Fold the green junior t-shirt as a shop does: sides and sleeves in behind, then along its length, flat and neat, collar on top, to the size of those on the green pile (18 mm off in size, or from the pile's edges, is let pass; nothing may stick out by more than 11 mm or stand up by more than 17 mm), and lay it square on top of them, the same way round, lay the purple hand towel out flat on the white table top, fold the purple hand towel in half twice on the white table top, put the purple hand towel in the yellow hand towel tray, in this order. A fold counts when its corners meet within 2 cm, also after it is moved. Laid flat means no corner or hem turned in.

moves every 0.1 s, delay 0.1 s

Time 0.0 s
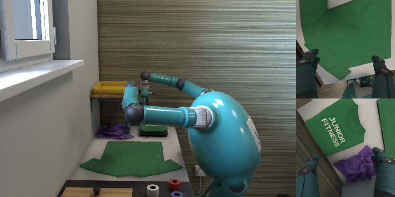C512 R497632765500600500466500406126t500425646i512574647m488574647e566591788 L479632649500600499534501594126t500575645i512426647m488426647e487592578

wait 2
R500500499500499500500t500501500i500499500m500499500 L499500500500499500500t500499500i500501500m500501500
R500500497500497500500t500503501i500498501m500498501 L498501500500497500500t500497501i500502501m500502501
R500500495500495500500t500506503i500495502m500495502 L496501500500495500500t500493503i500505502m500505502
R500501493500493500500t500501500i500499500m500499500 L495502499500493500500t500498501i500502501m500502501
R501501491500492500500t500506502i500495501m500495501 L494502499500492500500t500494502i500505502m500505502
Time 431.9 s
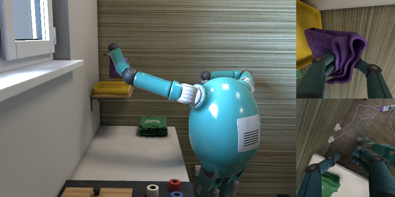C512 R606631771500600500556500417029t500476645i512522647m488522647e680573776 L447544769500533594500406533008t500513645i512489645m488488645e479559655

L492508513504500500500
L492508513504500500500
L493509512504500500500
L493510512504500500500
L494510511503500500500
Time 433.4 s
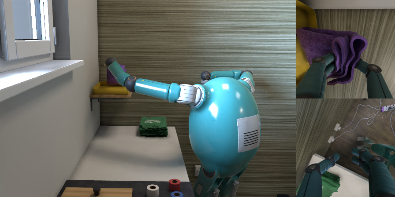C512 R606631771500600500556500417029t500476645i512522647m488522647e680573776 L441559783499519598500402519008t500514645i512490645m488489646e481572667

hold
hold
L500500500
hold
hold
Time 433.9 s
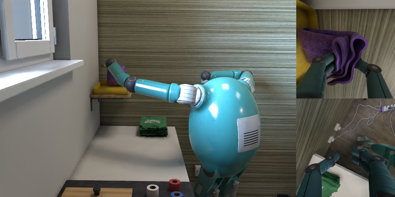C512 R606631771500600500556500417029t500476645i512522647m488522647e680573776 L441560783499519598500402519008t500514645i512490645m488489646e480572667

hold
hold
hold
hold
hold
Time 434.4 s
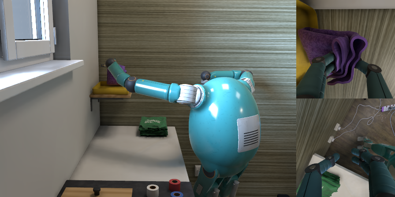C512 R606631771500600500556500417029t500476645i512522647m488522647e680573776 L441560783499519598500402519008t500514645i512490645m488489646e480572667

hold
hold
hold
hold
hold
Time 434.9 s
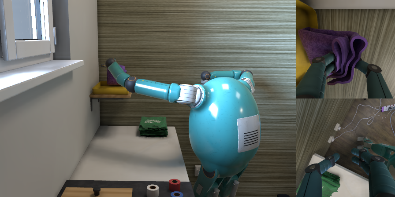C512 R606631771500600500556500417029t500476645i512522647m488522647e680573776 L441560783499519598500402519008t500514645i512490645m488489646e480572667

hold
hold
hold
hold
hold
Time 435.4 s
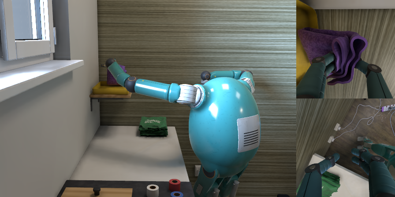C512 R606631771500600500556500417029t500476645i512522647m488522647e680573776 L441560783499519598500402519008t500514645i512490645m488489646e480572667

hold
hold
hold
L500501500
L500502499
L500504499
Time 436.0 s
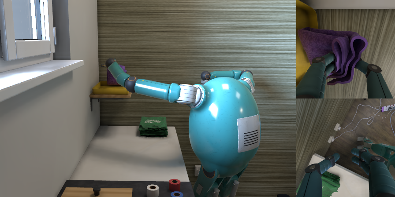C512 R606631771500600500556500417029t500476645i512522647m488522647e680573776 L441560783499519598500402519008t500514645i512490645m488489646e480573667

L500505498
L500507498500501500500
L500508497499501501500
L501510496
L500510493498500500500
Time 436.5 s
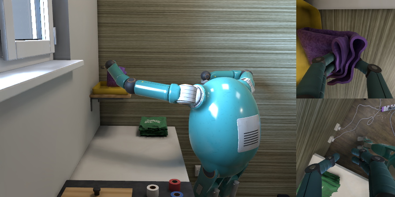C512 R606631771500600500556500417029t500476645i512522647m488522647e680573776 L441563782500520598501402520008t500514645i512490645m488489646e479575664

L499510491497500500500
L500508489496500500500
L501509487496500500500
L500508486496500500500m500505498
L500508486496501500500
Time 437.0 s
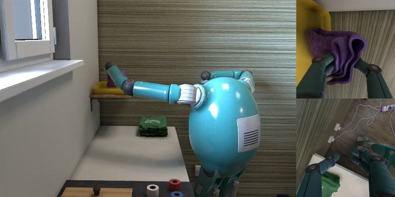C512 R606631771500600500556500417029t500476645i512522647m488522647e680573776 L441568777500525597500403525008t500514645i512490645m488489646e477575659

L500507487495501500500
L499507487495500500500
L499505487495500500500
L499506486495500500500t500492497
L499505486495500500500
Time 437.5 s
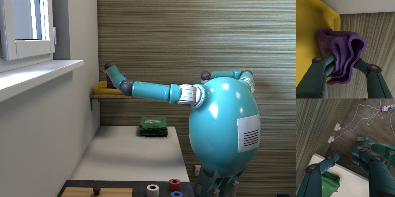C512 R606631771500600500556500417029t500476645i512522647m488522647e680573776 L441572769500534594500406534008t500514645i512489645m488489646e475574652

L499506486495500500500
L499505486495501500500i500506498
L499506486495500500500
L499506487494500500500
L499507487494500500500
